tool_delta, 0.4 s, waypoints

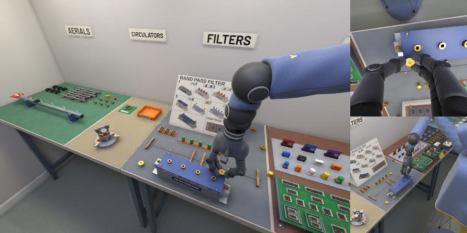R 174 492 356, 0 100 1, -83 -1 56, 11, tips 0 -18 176, 15 15 178, -15 17 177. Camera 577, 0 57 82, 100 0 0

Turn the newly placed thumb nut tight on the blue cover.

R501501500500500578489t500506498i500495498m500496499
